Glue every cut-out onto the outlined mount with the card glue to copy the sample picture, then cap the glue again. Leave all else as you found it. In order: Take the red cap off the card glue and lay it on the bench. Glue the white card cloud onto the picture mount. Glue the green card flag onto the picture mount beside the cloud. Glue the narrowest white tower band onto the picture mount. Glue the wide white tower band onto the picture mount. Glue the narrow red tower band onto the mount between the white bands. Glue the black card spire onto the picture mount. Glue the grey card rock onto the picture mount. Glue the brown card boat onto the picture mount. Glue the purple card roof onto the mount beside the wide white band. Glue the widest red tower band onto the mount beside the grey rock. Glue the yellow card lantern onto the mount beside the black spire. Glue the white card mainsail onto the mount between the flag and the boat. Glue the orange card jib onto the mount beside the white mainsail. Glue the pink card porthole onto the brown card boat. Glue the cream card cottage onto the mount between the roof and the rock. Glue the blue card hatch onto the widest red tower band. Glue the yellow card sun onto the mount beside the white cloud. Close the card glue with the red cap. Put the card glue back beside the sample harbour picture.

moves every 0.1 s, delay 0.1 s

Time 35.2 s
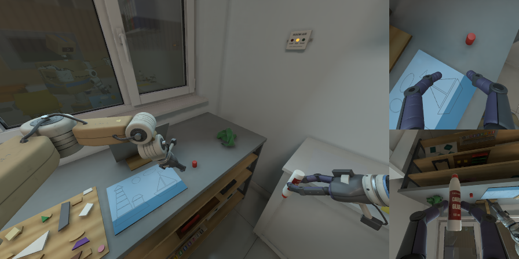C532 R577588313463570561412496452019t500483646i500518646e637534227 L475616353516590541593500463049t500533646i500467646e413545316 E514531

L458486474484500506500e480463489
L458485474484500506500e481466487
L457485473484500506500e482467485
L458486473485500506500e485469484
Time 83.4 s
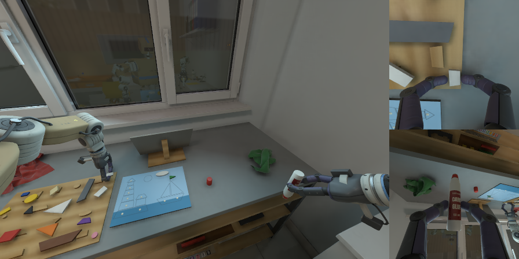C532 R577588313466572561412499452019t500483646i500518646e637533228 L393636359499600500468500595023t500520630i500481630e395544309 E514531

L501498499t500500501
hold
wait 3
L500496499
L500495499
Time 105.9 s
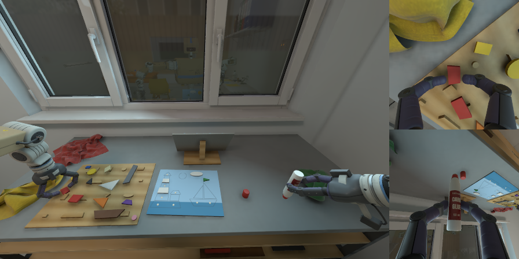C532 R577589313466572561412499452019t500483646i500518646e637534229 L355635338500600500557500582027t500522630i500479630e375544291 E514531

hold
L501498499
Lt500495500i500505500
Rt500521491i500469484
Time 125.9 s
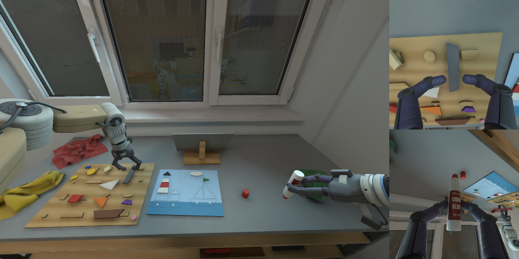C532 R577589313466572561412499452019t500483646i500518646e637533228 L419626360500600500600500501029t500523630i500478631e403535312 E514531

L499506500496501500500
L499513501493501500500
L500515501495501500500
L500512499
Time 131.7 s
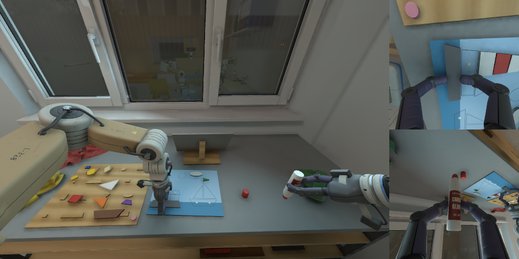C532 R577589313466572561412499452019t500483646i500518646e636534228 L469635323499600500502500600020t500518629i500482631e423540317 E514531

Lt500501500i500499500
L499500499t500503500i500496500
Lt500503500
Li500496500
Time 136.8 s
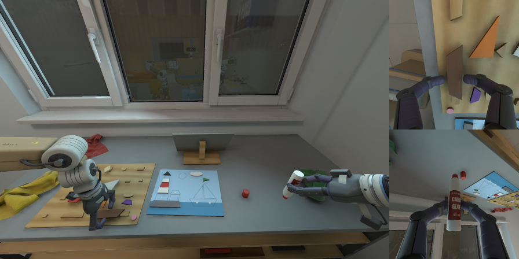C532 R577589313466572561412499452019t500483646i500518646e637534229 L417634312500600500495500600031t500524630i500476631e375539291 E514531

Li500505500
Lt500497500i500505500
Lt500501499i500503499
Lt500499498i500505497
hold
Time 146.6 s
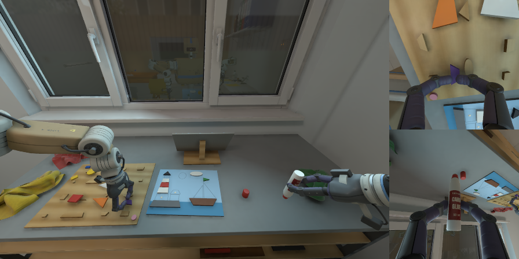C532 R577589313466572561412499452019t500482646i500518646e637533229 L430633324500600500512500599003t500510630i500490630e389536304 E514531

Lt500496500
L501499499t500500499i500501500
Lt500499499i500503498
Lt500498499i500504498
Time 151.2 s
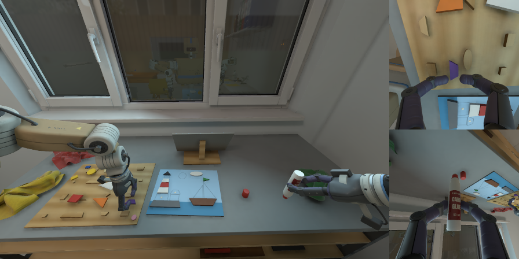C532 R577589313466572561412499452019t500482646i500518646e637533228 L435631325500600500499500600019t500518630i500482630e392535306 E514531

hold
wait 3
L500501499500501500500
L500505499
L499508499
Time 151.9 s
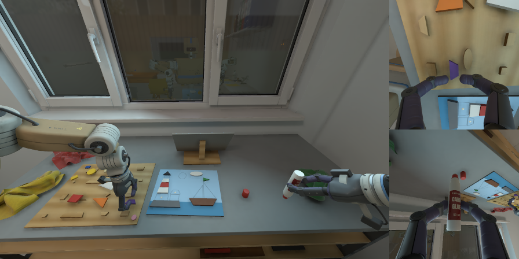C532 R577589313466572561412499452019t500482646i500518646e637533229 L435631325500600500500500600019t500518630i500482630e392535306 E514531

L499508499
L500506499
hold
hold
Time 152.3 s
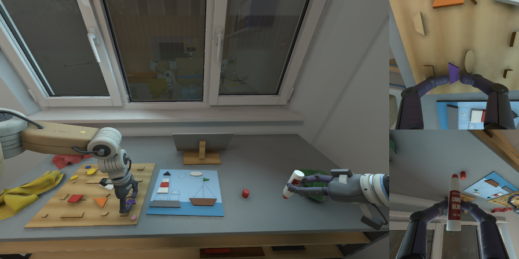C532 R577589313466572561412499452019t500482646i500518646e637533228 L435635325500600500500500600019t500518630i500482630e393538307 E514531

Lt500495500i500505500
hold
Li500505500
Lt500499500i500502500
Lt500500498i500503498
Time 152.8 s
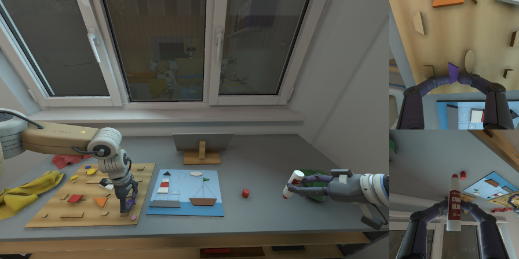C532 R577589313466572561412499452019t500482646i500518646e637533229 L435635325500600500500500600012t500514631i500485631e393538307 E514531

Lt500498498i500505497
Lt500498498i500505497
Lt500496498i500506497
hold
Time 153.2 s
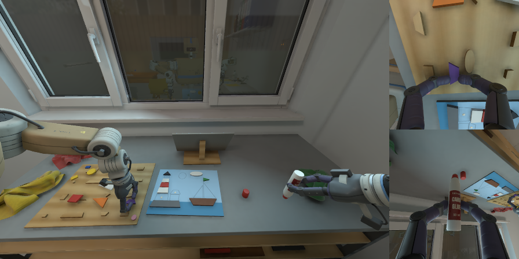C532 R577589313466572561412499452019t500482646i500518646e637533228 L435635325500600500500500600012t500515630i500486630e393538307 E514531

hold
L500489499
L502479500
L515476503e512483505
L529479506500501500500
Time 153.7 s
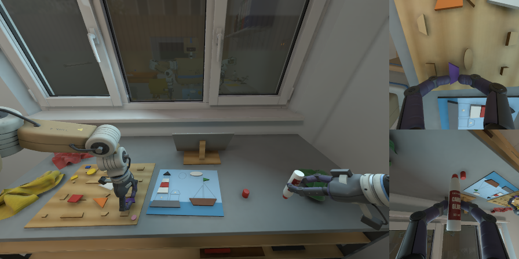C532 R577589313466572561412499452019t500482646i500518646e637533228 L436631325500600500500500600012t500515630i500486630e392536306 E514531

L539486509
L544492510
L546496510
L546498510500501500500
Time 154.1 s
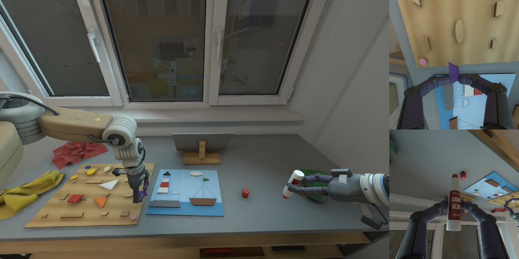C532 R577589313466572561412499452019t500482646i500518646e637533229 L450625329500600500501500600012t500515630i500486630e405531312 E514531

L546500510
L544502510
L538505509
L531507508501501499500
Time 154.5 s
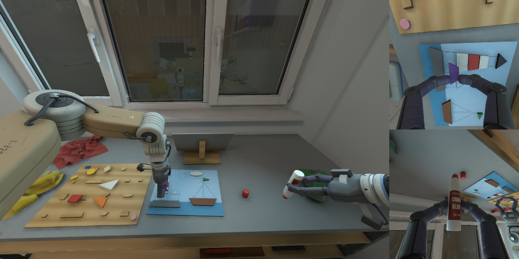C532 R577589313466572561412499452019t500482646i500518646e636533228 L470625333499600499502501600012t500515630i500486630e425532317 E514531

L518509504
L507510501
L500508500
L499504499
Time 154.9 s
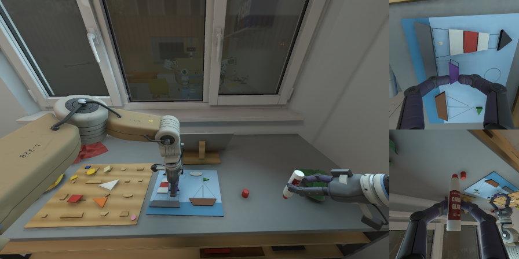C532 R577589313466572561412499452019t500482646i500518646e636533228 L479629336500600500503500600012t500515630i500486630e434535317 E514531

hold
L499499499
hold
hold
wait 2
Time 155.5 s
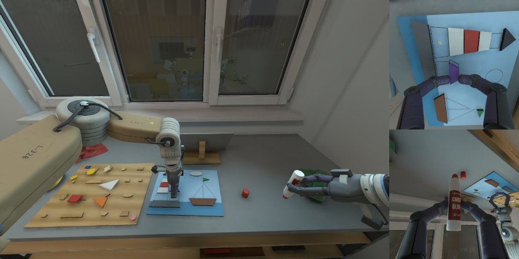C532 R577589313466572561412499452019t500482646i500518646e636533228 L479631336500600500503500600012t500515630i500486630e434536317 E514531

hold
L498499499
hold
L498498499
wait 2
L499501499
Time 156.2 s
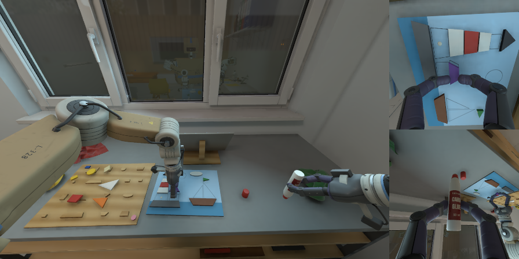C532 R577589313466572561412499452019t500482646i500518646e636533228 L479631336500600500503500600012t500515630i500486630e434536317 E514531

L499503500
L499504500
L500504499
L500505498
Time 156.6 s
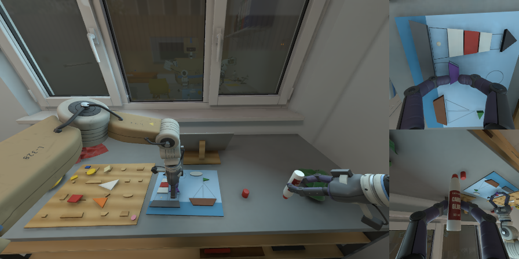C532 R577589313466572561412499452019t500482646i500518646e636533228 L479632336500600500503500600012t500515630i500486630e434538317 E514531

L499506499
L499504499
L499502499t500497498i500504498
Lt500499500i500502500
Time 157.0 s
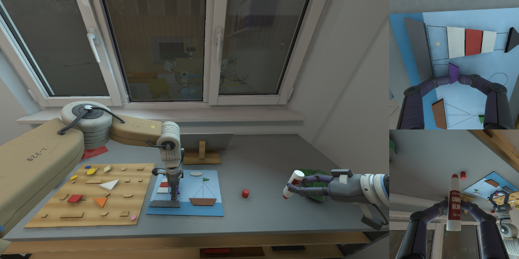C532 R577589313466572561412499452019t500482646i500518646e636533228 L479635336500600500503500600012t500515630i500486630e435539318 E514531

L499500499t500501500i500499500
Lt500503500i500497500
hold
hold
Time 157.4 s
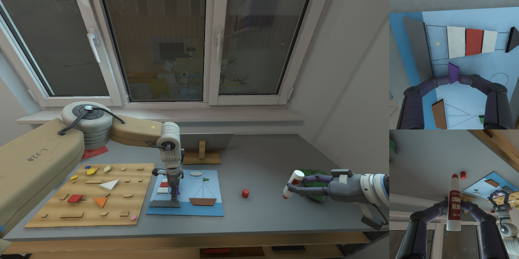C532 R577589313466572561412499452019t500482646i500518646e636533228 L479635336500600500503500600014t500516630i500486630e435539318 E514531

hold
Li500499500
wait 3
L499489499500496500500
L497480499500490500500t500506500i500494500e498486499
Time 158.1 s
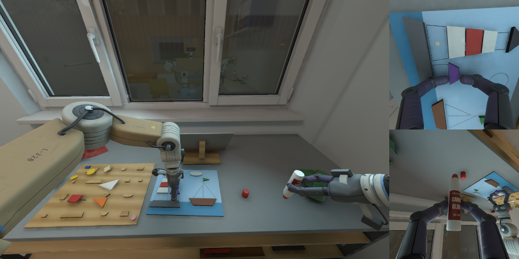C532 R577589313466572561412499452019t500482646i500518646e636533228 L479635336500600500503500600019t500518630i500483630e435539318 E514531

L490477499500476500500t500507500i500493500
L480480498500463500500
L473483499500456500500e476491498
L470487499499455500500e474491497
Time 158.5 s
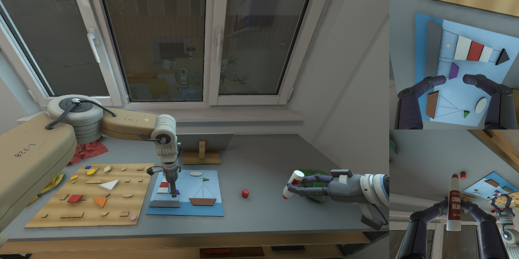C532 R577589313466572561412499452019t500482646i500518646e636533228 L475627336500600501470499595030t500524630i500477631e429535317 E514531

L467491498499454500500e472495496
L467496498500455500500e473496495
L466499498500456500500e473498494
L466499498499456500500
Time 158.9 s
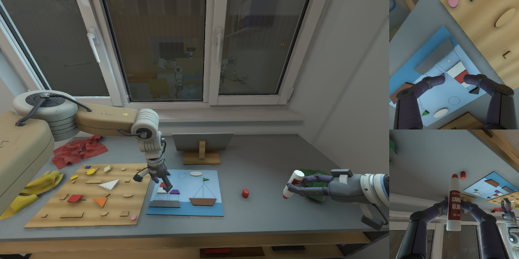C532 R577589313466572561412499452019t500482646i500518646e636533228 L461623335500600501413500550033t500525630i500476631e414531315 E514531

L466499498499455500500
L467499498500455500500e475499491
L467499498500456500500e477497490
L467499498500455500500e475501489
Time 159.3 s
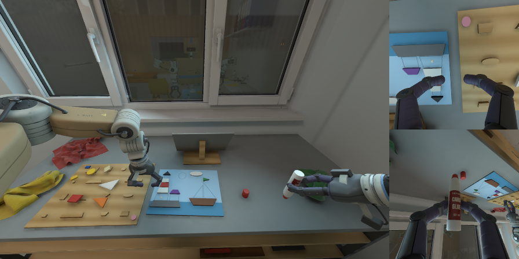C532 R577589313466572561412499452019t500482646i500518646e637533228 L448623335500600500400500494033t500525630i500476631e405532312 E514531

L466499498500455500500
L466499498500454501500
L466501498499454501500
L468502498500457500500
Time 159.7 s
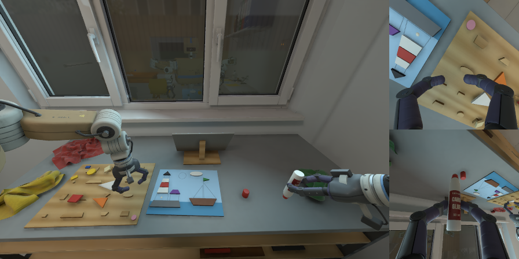C532 R577589313466572561412499452019t500482646i500518646e637533228 L434623335500600500425500434033t500525630i500476631e393533306 E514531

L474501499500466500500
L483501498500476500500
L492500499500487500500
L497499499
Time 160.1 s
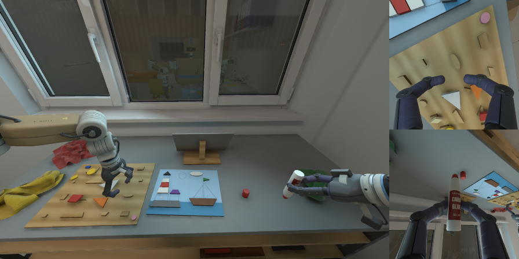C532 R577589313466572561412499452019t500482646i500518646e637533228 L423625334500600500468500405033t500525630i500476631e386536301 E514531

hold
hold
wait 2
L501498499
hold
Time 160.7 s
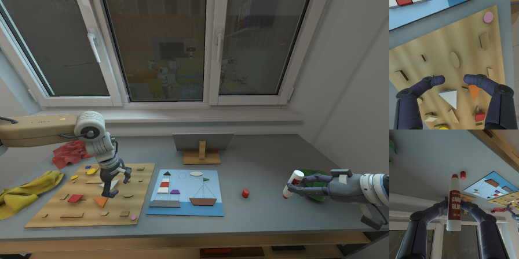C532 R577589313466572561412499452019t500482646i500518646e637533229 L423625334500600500471500404033t500525630i500476631e385537301 E514531

L501498499
Le504495502
hold
hold
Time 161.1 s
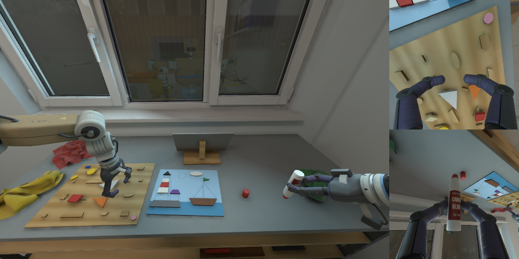C532 R577588313466572561412499452019t500482646i500518646e637533228 L423624334500600500471500404033t500525630i500476631e386535301 E514531

B500504502
B499515509
B497531517
B496545524
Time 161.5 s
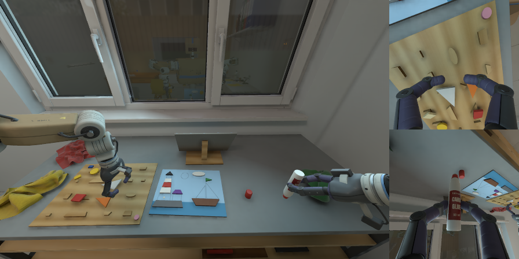C532 R577589313465571561412498452019t500482646i500518646e637533228 L422624334500600500471500404033t500525630i500476631e386535302 E514531

B495553529
L498500499500500500500 B495553530
B495549528
B496537521
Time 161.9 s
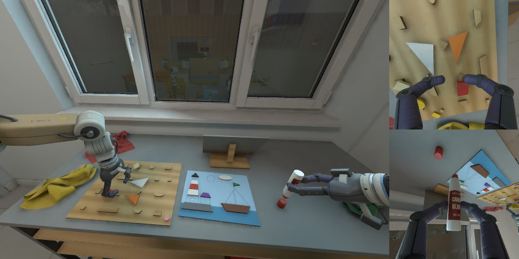C532 R578588313466572561412499452019t500482646i500518646e640533226 L423625334500600500471500404033t500525630i500476631e390535301 E514531

L503497499 B498523513
hold
hold
hold
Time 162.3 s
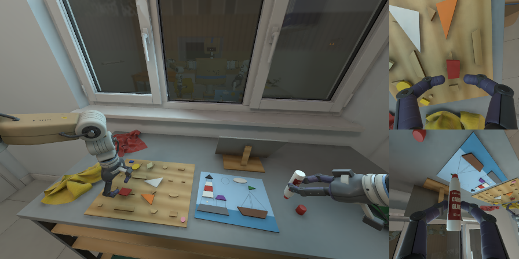C532 R578588313466572561412499452019t500482646i500518646e638534228 L424624334500600500471500404033t500525630i500476631e387535301 E514531

hold
hold
hold
hold
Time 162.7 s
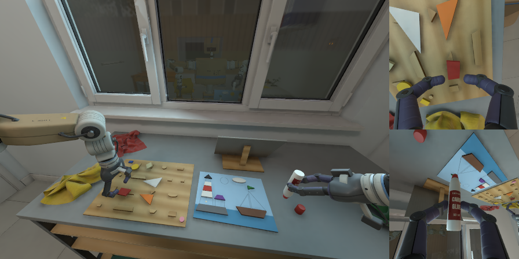C532 R577588313466572561412499452019t500482646i500518646e637533228 L423624334500600500471500404033t500525630i500476631e386535301 E514531

hold
L500502499
L499505499
L499505499
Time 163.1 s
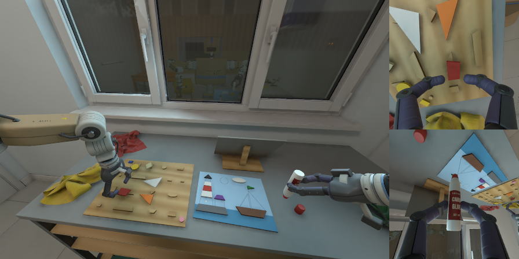C532 R577588313466572561412499452019t500482646i500518646e637533228 L423626334500600500471500404033t500525630i500476631e386536302 E514531

hold
L500500499
hold
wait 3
L498502500500501493500
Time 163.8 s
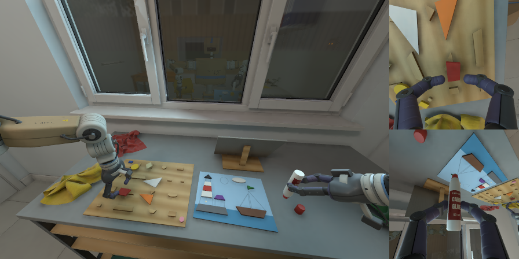C532 R577588313466572561412499452019t500482646i500518646e637533228 L423627334500600500471500404033t500525630i500476631e386536302 E514531

L496505501499501487500
L495505501499500486500
L496503500500500489500
L498502499500501493500
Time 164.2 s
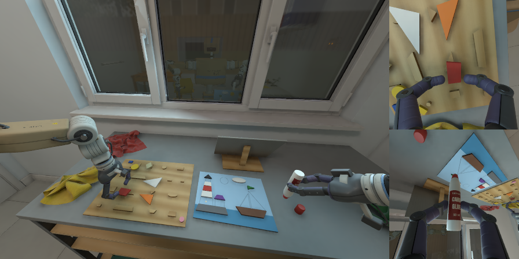C532 R577588313466572561412499452019t500482646i500518646e637533228 L422628335514599498471503404033t500525630i500476631e381539297 E514531

hold
L500499500500500499500
hold
hold
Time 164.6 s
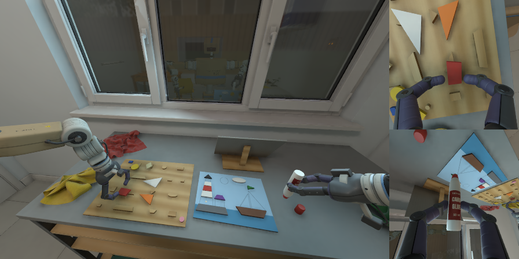C532 R577588313466572561412499452019t500482646i500518646e637533228 L421629335520598498470504405033t500525630i500476631e378540295 E514531

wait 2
L500499498
L500500498500499500500
L501504498
L502508498
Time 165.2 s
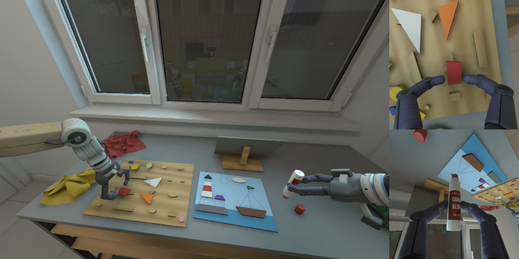C532 R577588313466572561412499452019t500482646i500518646e637533228 L421630335520598498471504404033t500525630i500476631e378540295 E514531

L502508499
L502505499
hold
hold
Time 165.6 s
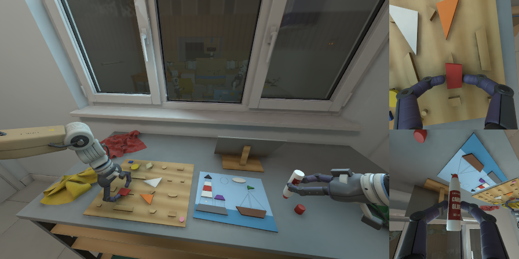C532 R577588313466572561412499452019t500482646i500518646e637533228 L422633335520598498471504404033t500525630i500476631e379542296 E514531

hold
Lt500493500i500505500
hold
Li500505500
Lt500502500i500501500
